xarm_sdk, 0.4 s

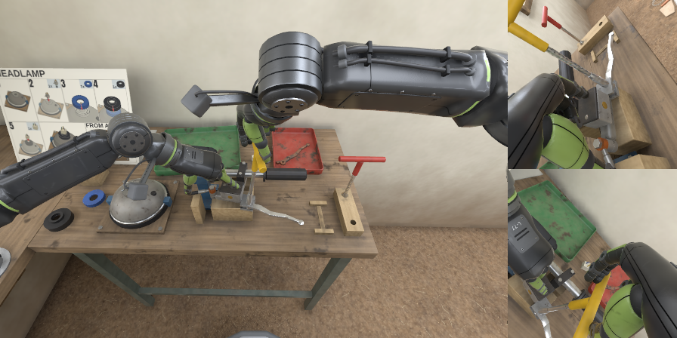R 440 5 1046, 0 0 -100, 96 26 0, 46, tips -5 16 121, 23 74 125, 10 80 125, -10 41 60, -21 40 55. L 449 101 910, 18 -6 -98, -8 99 -7, 72, tips 15 12 123, 15 -106 124, 7 -43 75, -10 -40 66, -22 -39 59. Base. Head 0 47. Camera 102 1 1354, 68 0 -73, 0 -100 0
right.set_servo_cartesian([439.9, 4.9, 1045.7, 180.0, 0.1, 105.3])
right.set_gripper_position(409)
right.move_thumb(-4.9, 15.9, 121.2)
right.move_index(23.4, 74.3, 125.0)
right.move_middle(10.4, 79.7, 125.4)
right.move_ring(-9.6, 41.1, 60.4)
right.move_little(-21.1, 40.5, 54.6)
left.set_servo_cartesian([449.2, 101.2, 909.7, -175.8, 9.8, -174.8])
left.set_gripper_position(637)
left.move_thumb(15.3, 12.4, 122.9)
left.move_index(15.3, -105.8, 123.7)
left.move_middle(6.6, -43.2, 74.6)
left.move_ring(-10.1, -39.9, 66.0)
left.move_little(-21.7, -39.4, 59.4)
base.move(0.0, 0.0, 0.0)
head.move(0.1, 47.1)

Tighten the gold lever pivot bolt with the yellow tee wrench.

right.set_servo_cartesian([440.0, 4.8, 1042.6, 180.0, 0.2, 101.3])
right.set_gripper_position(279)
right.move_thumb(15.2, 19.8, 124.2)
right.move_middle(6.1, 74.6, 124.6)
right.move_ring(-9.7, 41.1, 61.0)
right.move_little(-21.1, 40.5, 55.6)
left.set_servo_cartesian([449.4, 101.3, 909.4, -175.8, 9.8, -174.8])
left.set_gripper_position(641)
left.move_thumb(15.4, 12.0, 122.6)
left.move_index(15.7, -106.3, 123.0)
left.move_middle(6.6, -43.2, 74.7)
left.move_ring(-10.1, -39.9, 65.9)
left.move_little(-21.4, -39.4, 58.8)
base.move(0.0, -0.1, 0.0)
